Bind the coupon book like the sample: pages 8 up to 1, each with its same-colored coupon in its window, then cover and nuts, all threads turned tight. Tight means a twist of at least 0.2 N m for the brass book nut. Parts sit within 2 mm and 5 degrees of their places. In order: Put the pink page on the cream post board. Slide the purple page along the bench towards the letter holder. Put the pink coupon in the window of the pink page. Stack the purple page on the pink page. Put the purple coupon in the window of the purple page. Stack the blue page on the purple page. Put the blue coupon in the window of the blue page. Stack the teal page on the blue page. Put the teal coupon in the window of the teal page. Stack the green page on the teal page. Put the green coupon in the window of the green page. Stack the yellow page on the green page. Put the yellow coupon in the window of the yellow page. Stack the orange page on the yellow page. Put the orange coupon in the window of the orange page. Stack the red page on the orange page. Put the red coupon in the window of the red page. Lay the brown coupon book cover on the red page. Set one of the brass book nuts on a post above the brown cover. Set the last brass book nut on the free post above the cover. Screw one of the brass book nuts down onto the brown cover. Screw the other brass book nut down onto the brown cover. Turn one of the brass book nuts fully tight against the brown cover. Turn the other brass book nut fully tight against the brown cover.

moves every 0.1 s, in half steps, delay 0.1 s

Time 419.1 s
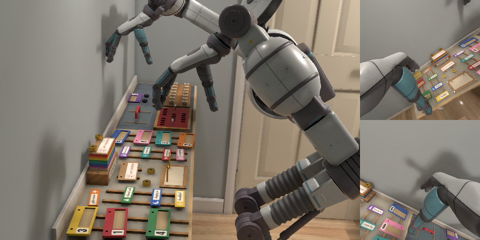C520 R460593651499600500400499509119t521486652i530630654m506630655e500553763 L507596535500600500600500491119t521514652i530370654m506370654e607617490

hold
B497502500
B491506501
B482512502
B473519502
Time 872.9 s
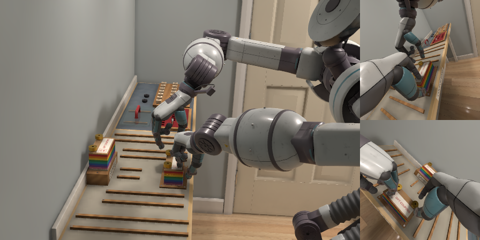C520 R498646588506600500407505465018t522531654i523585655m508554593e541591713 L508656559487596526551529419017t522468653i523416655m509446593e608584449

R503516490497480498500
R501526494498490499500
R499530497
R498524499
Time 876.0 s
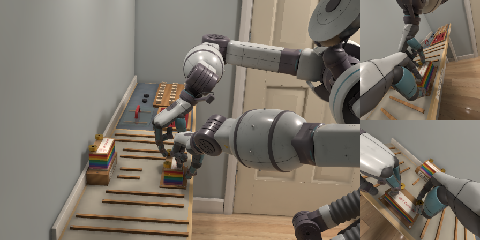C520 R499652586506600497403505474003t522540653i528574655m509554580e540595710 L508656559487596527551529419017t522468653i523416654m509446593e608584449

Li500503500
hold
Ri504476490
hold
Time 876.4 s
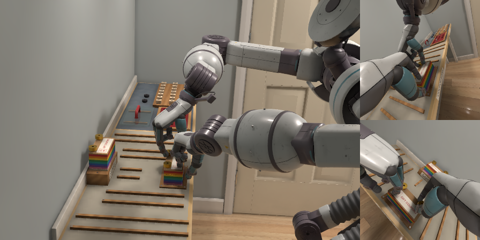C520 R499652585506600497404505471004t523540653i524574654m509556579e540595710 L508656559487596527551529419017t522468653i523417655m509446593e608584449

hold
R499500502500500500500 L500502500i500501500
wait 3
R500500500500500500500
Li499500500
hold
hold
R497500505502502501500t505522492i504479492 L500506500
R496500507t502510497i501491497 L500508500i500499500
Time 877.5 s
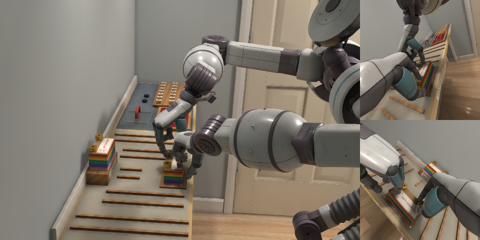C520 R499652585506600496405505471003t522541653i524573654m509556579e540595710 L508656559487596527551529419017t522468653i523417655m509446593e608584448

R496500507503502499500t499500500i500501500
Rt499500500
Rt500499500
R497500505500498500500t500501500
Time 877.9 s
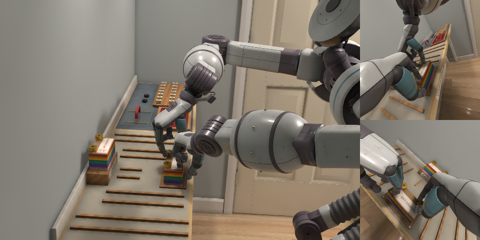C520 R499652586506600498404505471007t522538653i524576655m509556579e540595710 L509656558487595527551530419017t522468653i523416655m509446593e608584448

R496500507500486500500t500500499i500500499
R494500510500474500500t499496499i499504499m500500501 Li499500500
R495500513500472500500t498493499i498508499m500501504
R497500510500476500500t498493500i498508500m500499508
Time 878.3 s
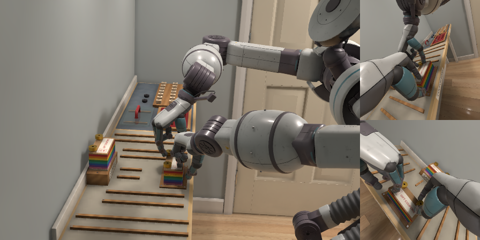C520 R498652587506600498408505462010t523536653i524578654m509556579e541596713 L508656558487595527551530419017t522468653i523416655m509446593e608585448

R498500503500486500500t499496500i499506500m500496507e504496509
Rt500500501i500501501m500498508
Rm500500506
hold
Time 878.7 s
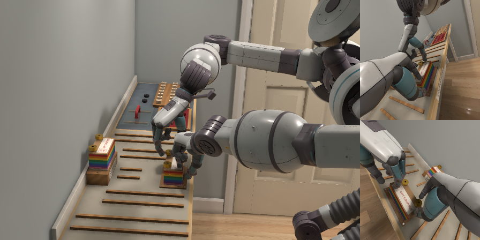C520 R498652588506600499412505452018t521531653i523586655m509553589e542595715 L508656559487595527551530419017t522468653i523416655m509446593e608585448

Rt500501500m500501503
Ri500499500
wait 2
R498504499
R499506497501498498500t500502500i500498500
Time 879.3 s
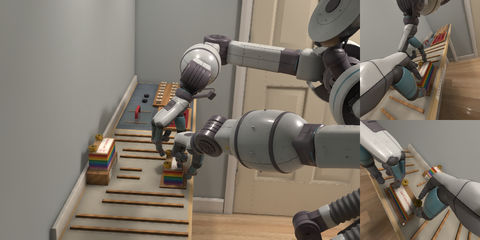C520 R498651588506600499412505452017t521532653i523584655m509555593e542595715 L508656559487595527551530419017t522468653i523416655m509446593e608585448

Rt500505500i500494500
R500504500502500501500
Rt501506500i501494500
R498504499t500506500i500499500
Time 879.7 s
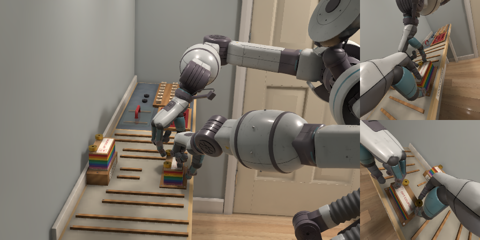C520 R498652588506600500413506451013t521534654i523580655m509555593e542595715 L508656559487595527551530419017t522468653i523416655m509446593e608585448

Rt500506499
Rt500507499 Li499499501
Rt501508498i501491498
Rt502518495i503480494m500500497
Rt503528490i505470489m500499496
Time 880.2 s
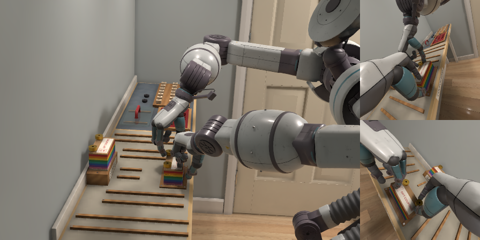C520 R498652588506600500413506451009t521537654i523579655m509555592e542595714 L509656558487595527551530419017t522468653i523416655m509446593e608585448

Rt504531488i506468487
R499504502500502500500m500500496
R499504502500516500500m500500496
R499504502500528500500m500500496
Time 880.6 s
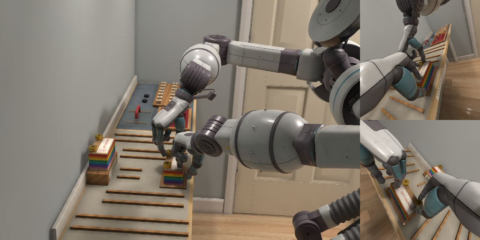C520 R498652588506600500411506456007t520539653i523578655m509554587e542595714 L509656559487595527551530419017t522468653i523417655m509446593e609585448

R499502502500520500500t505530489m500500496 Li500499499
hold
Rt507530490m500500496
Rt507527491i504472490m500500496
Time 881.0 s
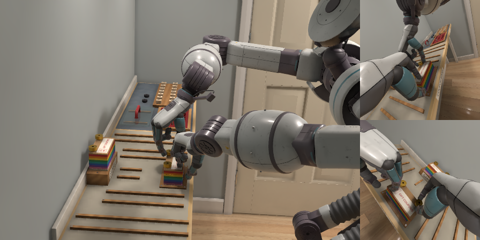C520 R498652588506600499407506464006t518539653i524577655m509554583e541595713 L508656559487595527551530419017t522468653i523416654m509446593e608585448

R498504499500504500500t508530489i505470488 L498506499i499499500
R500504500500516500500m500501498
R501504498500526500500m500502498e494492483 Li499499501
R503502495500520500500
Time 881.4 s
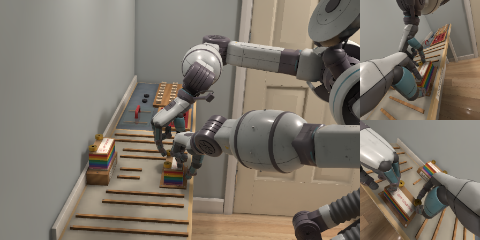C520 R498652588506600498404505471005t520540653i529576655m509555579e541595712 L508656559487595527551530419017t522468653i523417654m509446593e608585448

R501502494
Li499498501
Rt510529490i499470487
hold
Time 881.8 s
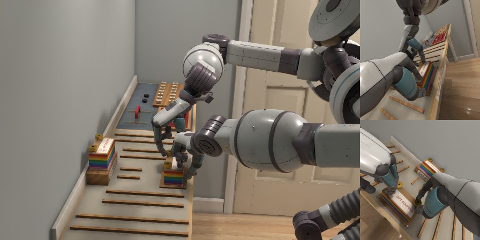C520 R498652588506600498403505477005t518540652i530576655m509556578e540594711 L508656559487595527551530419017t522468653i523417655m509446593e608584448

R498502499500500500500t512529489
Li499497500
hold
Rt513529489
Rt511522493i496476490
R502502492t503508498i497492497
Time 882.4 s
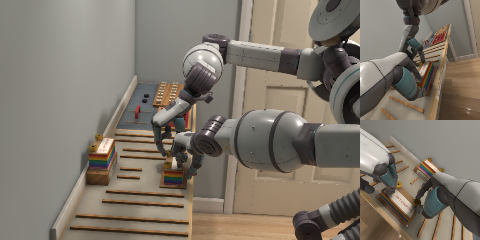C520 R497652589506600498403505478004t518541652i533575655m509556578e540594711 L509656559487595527551530419017t522468653i523416655m509446593e608584448

R503502490500498500500t500499500i501500500
Ri503500500
Rt501499500i502500500
Rt502499500i501500500
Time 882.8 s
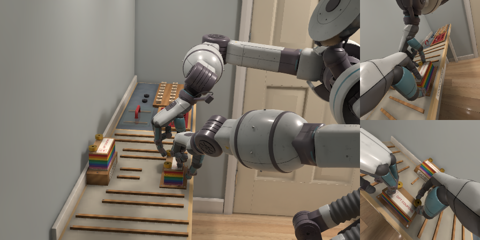C520 R498652588506600498403505477007t516539652i532577656m509556578e540594710 L509656559487595527551530419017t522468653i523416655m509446593e608584448

R500502496500498500500t504498500i499501499m500499502
R500502496500488500500t505494501i499505500m500499504
R500502496500478500500t506493501i493507499m500499507
R499502497500472500500t506494501i492505500m500500507
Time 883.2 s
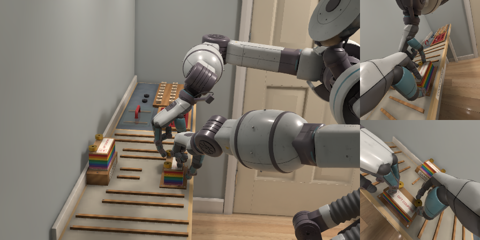C520 R498652588506600499404506473010t517536652i532579655m509555580e540594711 L509656558487595527551530419018t522468653i523416655m509446593e608584448

R498500499498470499500t505496501i494502500m500500508
R498500499498476499500i497500500m500500507
R498500499498484499500t501500500i498499500m500499506e504500509
Rt498502500 Li500499500
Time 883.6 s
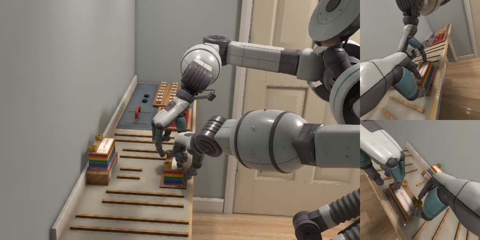C520 R498652587506600500411506455019t524530654i525584655m509555589e541596714 L509656558487595527551530419018t522468653i523415655m509446593e608584448

hold
R500502500t498502500 Li500500501
hold
R500502500500498500500
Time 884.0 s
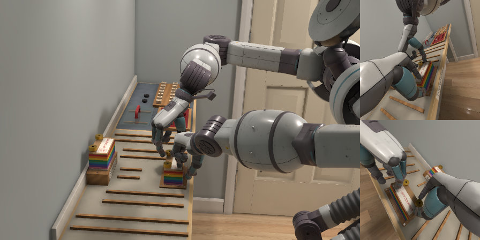C520 R498652587506600500413506452016t522532653i523583655m509554593e542596714 L508656558487595527551530419018t522468653i523415655m509446593e608584448

Li499500500
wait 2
Li500501499
hold
R497502501
hold
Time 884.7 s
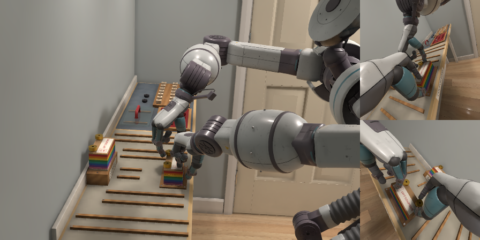C520 R498652587506600500413506451015t522533653i523583655m509554593e542596714 L508656559487595527551530419018t522468653i523415655m509446593e608584448

hold
Li500502500
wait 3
R501502498499502502500t499502500i500497500 Li500503500
Rt500505500i501494500
R498502499500500500500
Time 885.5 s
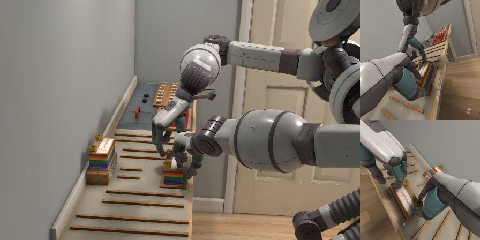C520 R498652587506600500413505452014t521533653i523582655m509554593e542596714 L508656559487595527551530419018t522468653i523416655m509446593e608584448

Rt501506500i500497500
Rt500503500i499499500
Rt501510497i501490497m500500499 Li500503500
Rt502518494i503480494m500500496
Rt503525491i505474490
Ri504475491m500500496
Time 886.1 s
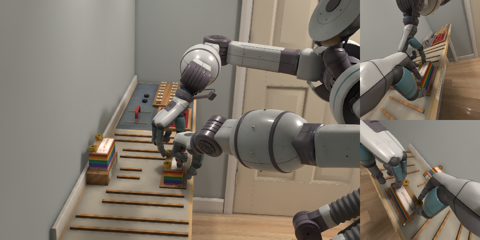C520 R498652587506600500413505452009t521537653i523578655m509554592e542596714 L508656559487595527551530419017t522468653i523416655m509446593e608584448

Ri504475491m500500496 Li500503499
Rm500500496
Rt502521494i504479493m500500496
R500502500500502500500m500500496
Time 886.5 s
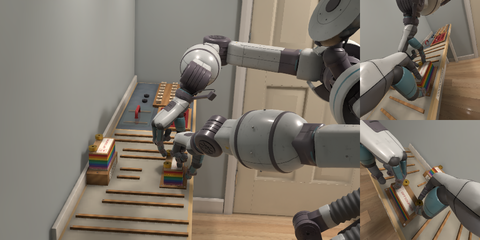C520 R498652587506600500413505452008t521537653i523577655m509554586e542596714 L508656559487595527551530419017t522468653i523416655m509446593e608584448

R500502500500508500500m500500496
R500502500500510500500t502520494m500500496
Rt502519495i502481494m500500497
Rt502515496i501484495m500501497
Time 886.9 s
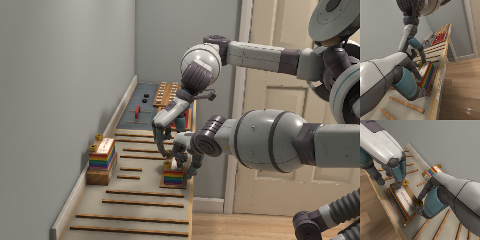C520 R498652587506600499410505456008t521537653i525578655m509554581e541596714 L508656559487595527551530419017t522468653i523416655m509446593e608584448

Rt502511497i501488497
Rt502513497i501486496m500501499
R498502499500502500500t503517496i503483495
R497502501500508500500t503519495i503481494
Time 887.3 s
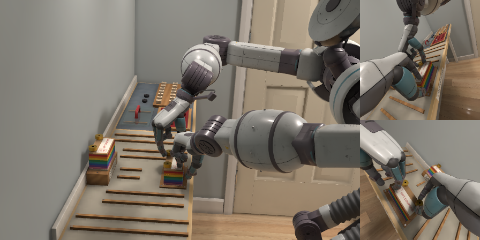C520 R498652587506600499410505456009t521537653i524578655m509555579e541596714 L508656559487595527551530419017t522468653i523416655m509446593e608584448

R499502502500510500500t503521494i503479493
R500502500500506500500t503523493i503477492
Rt504524492
Rt504525492i504476491
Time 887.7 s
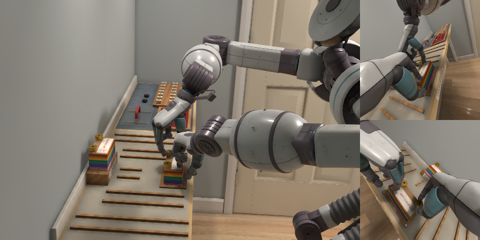C520 R498652587506600499408505461009t520537653i523577655m509556578e541596713 L508656559487595527551530419017t522468653i523416655m509446593e608584448

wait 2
R498502499500502500500 Li500504499
R497502501500508500500
R499502502500514500500e498490492
hold
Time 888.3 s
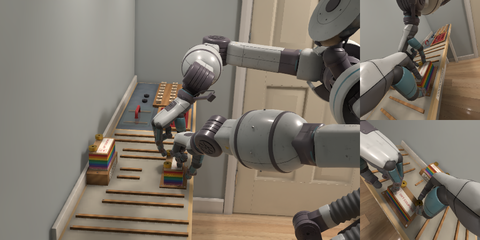C520 R498652587506600498407505465008t520538653i523577655m509556578e541596713 L508656559487595527551530419017t522468653i523416655m509446593e608584448

hold
hold
R498502499500508500500
R498502499500514500500
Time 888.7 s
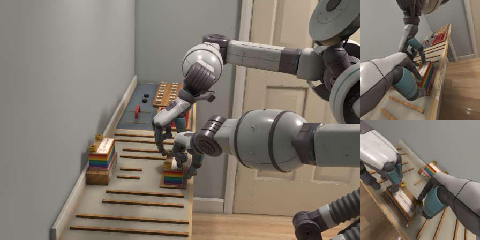C520 R498652587506600498405505468008t520538653i524577655m509556578e541594712 L508656559487595527551530419017t522468653i523416655m509446593e608584448

R500502500500512500500 Li500503500
hold
hold
hold
hold
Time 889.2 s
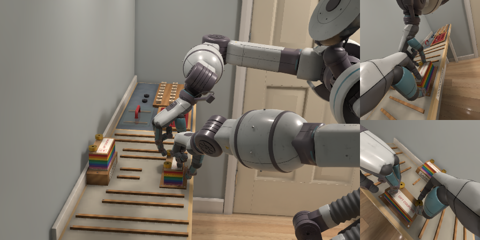C520 R498652587506600498403505474008t519538653i524576654m509556578e540594711 L508656559487595527551530419017t522468653i523416655m509446593e608584448

R497502501500506500500t506524492i504477492
R497502501500514500500
Li500503499
R498502499502504501500
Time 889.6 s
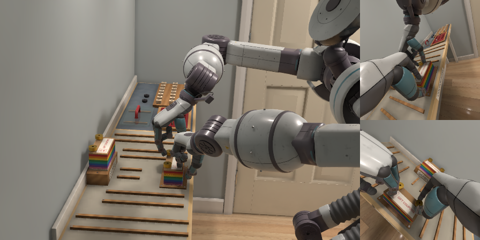C520 R498652587506600497402505480007t519538653i524576655m509556578e540595710 L508656559487595527551530419017t522468653i523416655m509446593e608584448

hold
hold
R500502500500508500500t507525492i503478492
R500502500500514500500
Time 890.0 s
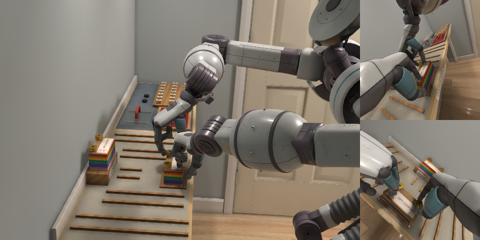C520 R498652587506600498402505482007t519538653i524576655m509556578e540594709 L508656559487595527551530419017t522468653i523416655m509446593e608584448

R500502500500510500500
hold
hold
R498502499500512500500
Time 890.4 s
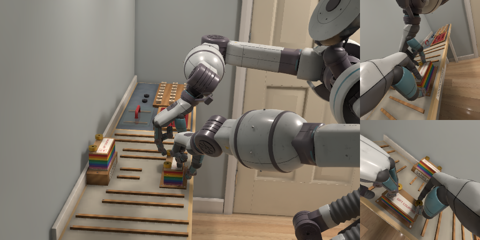C520 R498652587505600497401505487007t519538653i524576654m509556578e539594708 L508656559487595527551530419017t522468653i523416655m509446593e608584448

R498502499500524500500e492492477 Li500502500
R498500499500528500500t509525492
R498500499502528501500
R500500500502528501500
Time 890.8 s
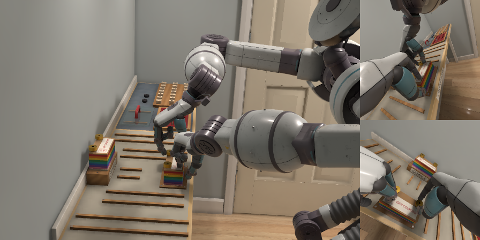C520 R498652587505600496400505503007t518538653i524576654m509556578e538594705 L508656558487595527551530419017t522468653i523416655m509446593e608584448

R500500500500528500500
R498502499500518500500
hold
Rt512525492i504479493
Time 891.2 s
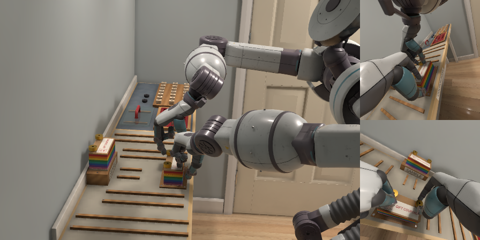C520 R498652587504600495402505518007t517538653i524576654m509556578e537594701 L508656558487595527551530419017t522468653i523416655m509446593e608584448

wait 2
R498500499501510498500
R498500499501516498500
hold
R499502497500504500500t512525491i501479492
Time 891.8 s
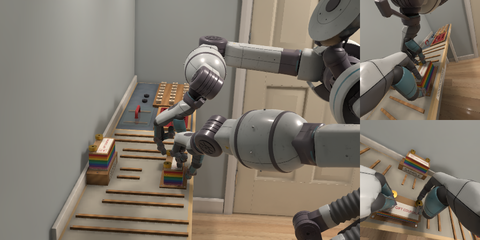C520 R498652588504600495403505524007t518538653i526575655m509556579e536594699 L508656558487595527551530419017t522468653i523416655m509446593e608584448

Re499492497 Li500502500
Rt514525491
R500500500t514526492i503480493
hold
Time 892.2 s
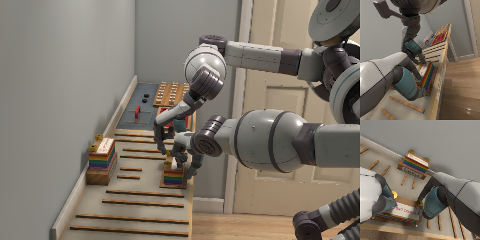C520 R498652587504600495403505525007t518538653i524575654m509556579e536593699 L508656558487595527551530419017t522468653i523416655m509446593e608584448

hold
hold
R500500500
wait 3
Rt511521494i502484495
R500500500503502499500t504508498i501494498
Rt500499500i500501500
Li500501499
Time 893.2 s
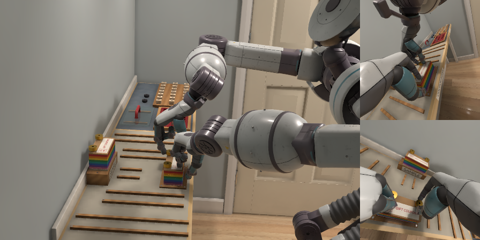C520 R498652587504600496403505525009t519537653i524577655m509556579e536593698 L508656559487595527551530419017t522468653i523416655m509446593e608584448

Rt501499500
Rt501499500i499500500
Rt501498500i500502500 Li500502500
Rt501494500i499506500m500500502
Rt502495500i499507499m500496505
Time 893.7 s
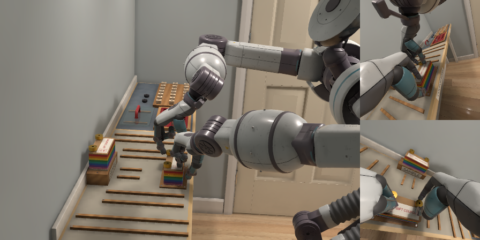C520 R498652587504600496403505525014t519534653i523580655m509556579e536593698 L508656559487595527551530419017t522468653i523416655m509446593e608584448

Rt502497500i499505500m500498509
R498498499t502501500i500501500m499500511 L500502500i500501500
R498484499t501502500m499501508 L500486500
R502468501m500500503 L500468500498498499500
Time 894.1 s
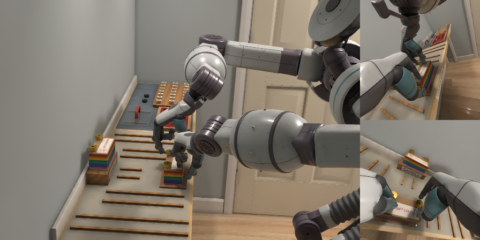C520 R498651587504600496403505526018t521531653i523585655m509554589e536593698 L508656558487596527551529419017t522468653i523416655m509446593e608584448

R510466503499496502500m500501503 L499460502497486498500
R518476506500488504500m500501502 L497466505493472496500i500499500
R518488506501480505500 L493478508493466496500
R515496506500474507500 L492490507494464494500
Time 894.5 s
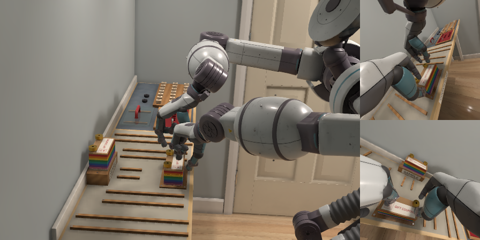C520 R501645588502600496402503520017t521532653i523584655m508554592e537590700 L508648559486597522562526426017t522468653i523416655m509446593e610579449

R513502505500470507500e511496537 L490496506494462494500e488470509
R516502505499464509500e514496543 L490496506494460494500e483496506
R516500505498460511500e519502551 L490498506494456494500e473502510
R517500507497456512500e522510557 L487498506495452493500e462488517
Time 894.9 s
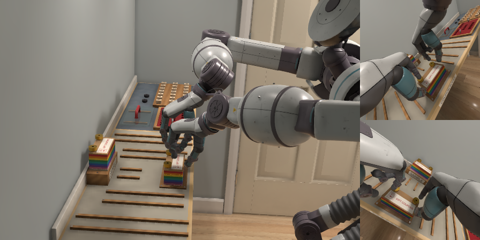C520 R504645589496600497400496495017t521532653i523584655m508554593e539589707 L506647560486598514582520446018t522468653i523416655m509446593e607573451

R516500509496454511500e526514563 L486498508494448490500e450470526
R516502509493452512500e530518571 L486500508494446490500
R516502509493452512500e532520567 L486500508496446491500
R517502510491452511500e536524569 L487500506497448489500
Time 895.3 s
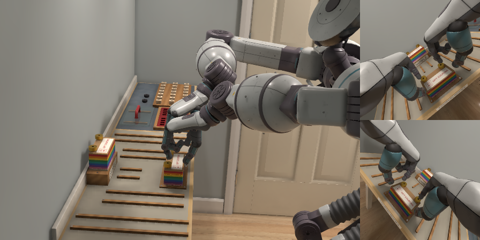C520 R507645590488599492409486461017t521532653i523584655m508554593e545591720 L503647561489599506597512480018t522468653i523415655m509446593e597568456

R518502508490450510500e539524569 L487500506498448487500
R517510510490450510500e539522564 L489502507498446487500
R513514510489454507500e537520556 L486500508500446488500
R508528507491466504500e526524538 L484500507502448489500
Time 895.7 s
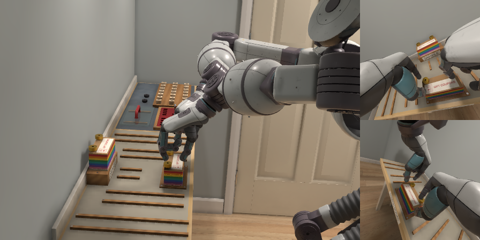C520 R511646592485597482430476432017t521532653i523584655m508554593e552595734 L501647562496600504598504519018t522468653i523416655m509446593e584559466

R502540504495480501500e514528520 L485502505502450489500e446474554
R500542500497492501500e507528508 L485504505502456489500e452492544
R498530499 L487506506503466490500e461498535
R500516500 L490516506501478494500e472498525
